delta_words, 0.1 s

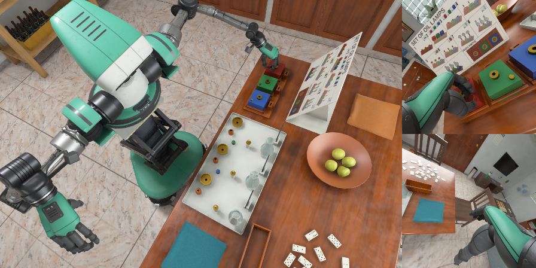R -378 657 97, 0 100 0, 53 0 -85, 96, tips 15 -12 123, 21 106 124, 4 106 125, -13 107 122, -28 104 102. L 261 1012 926, 5 100 -2, -90 6 44, 14, tips 16 -31 125, 25 -61 125, 6 -59 125, -11 -43 56, -22 -42 51. Base. Camera 1092, -9 88 47, 99 10 0

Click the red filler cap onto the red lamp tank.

R right 0t500500500i500500500r500500500 L left 7 up 16 near 13 open 7t500505499i500494500m500494500r500500502l501501501 B500500500
